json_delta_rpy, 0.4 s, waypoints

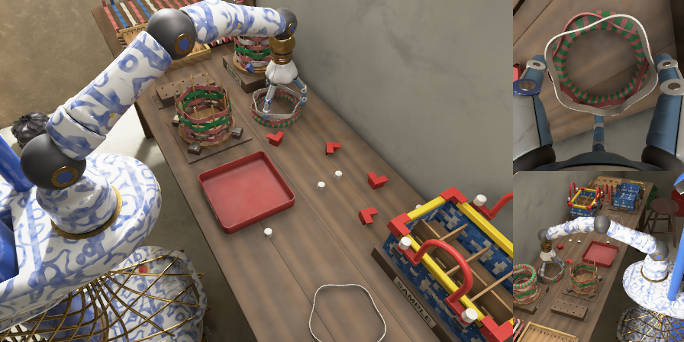R 666 132 43, 2 -1 -100, 90 44 1, 142, tips 0 -83 146, 76 45 143, -56 34 147. Base. Camera 195 -593 757, 29 56 -77, 88 -48 -1

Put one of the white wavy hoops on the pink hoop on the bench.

{"arm": {"position": {"x": 0.4, "y": 0.2, "z": 43.7}, "rotation": {"roll": 0.0, "pitch": 0.0, "yaw": -0.5}, "thumb": {"thumb_x": 0.0, "thumb_y": -12.5, "thumb_z": -7.2}, "index": {"index_x": 12.6, "index_y": 6.3, "index_z": -9.7}, "middle": {"middle_x": -21.7, "middle_y": 11.7, "middle_z": -5.4}}, "base": {"forward": -0.2, "left": 0.0, "turn_left": 0.0}}
